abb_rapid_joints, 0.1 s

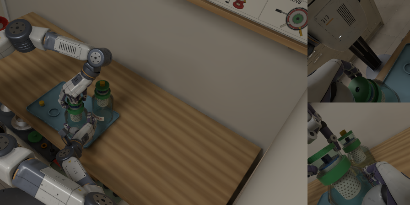R joints 84 79 -128 143 -49 -38 -172, 409 -135 91, 29 90 -32, 96 -28 9, 90, tips 15 -3 124, 21 105 125, 4 98 126, -12 95 122, -28 97 106. L joints 106 -14 -95 57 140 -112 -119, 411 -126 200, 0 1 -100, 96 -28 0, 59, tips 14 -9 124, 24 -83 125, 5 -83 126, -10 -43 56, -22 -41 51. Torso joints 591. Base. Camera -77 -850 1111, 56 40 -72, 66 -74 11
T_ROB_R: MoveAbsJ [84.4,78.8,-128.0,142.7,-48.9,-38.2,-172.1], vmax, fine, tool0;
T_ROB_R: g_MoveTo 89.5;
T_ROB_R: Set_thumb [15.3,-2.9,124.4];
T_ROB_R: Set_index [21.2,104.8,124.5];
T_ROB_R: Set_middle [4.1,98.5,125.7];
T_ROB_R: Set_ring [-12.4,95.5,122.0];
T_ROB_R: Set_little [-27.8,96.7,106.2];
T_ROB_L: MoveAbsJ [106.3,-13.8,-94.7,57.4,139.6,-112.1,-119.0], vmax, fine, tool0;
T_ROB_L: g_MoveTo 58.9;
T_ROB_L: Set_thumb [14.2,-8.7,124.3];
T_ROB_L: Set_index [23.7,-82.8,125.4];
T_ROB_L: Set_middle [5.2,-82.5,125.7];
T_ROB_L: Set_ring [-9.9,-42.7,56.3];
T_ROB_L: Set_little [-21.8,-41.4,51.1];
Set_torso [590.8];
Set_base [0.0,0.0,0.0];

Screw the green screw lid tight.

T_ROB_R: MoveAbsJ [84.3,78.8,-128.1,142.7,-49.2,-38.2,-172.1], vmax, fine, tool0;
T_ROB_R: g_MoveTo 74.7;
T_ROB_R: Set_thumb [14.1,27.2,124.4];
T_ROB_R: Set_index [21.0,95.5,127.6];
T_ROB_R: Set_middle [4.7,88.6,125.7];
T_ROB_R: Set_ring [-12.1,92.1,122.5];
T_ROB_R: Set_little [-28.1,97.6,106.4];
T_ROB_L: MoveAbsJ [104.8,-6.4,-92.4,64.8,141.6,-99.2,-97.2], vmax, fine, tool0;
T_ROB_L: g_MoveTo 61.5;
T_ROB_L: Set_thumb [15.2,-8.7,124.3];
T_ROB_L: Set_index [23.7,-85.5,125.3];
T_ROB_L: Set_middle [5.2,-85.3,125.7];
T_ROB_L: Set_ring [-9.9,-40.7,63.3];
T_ROB_L: Set_little [-20.8,-39.4,57.1];
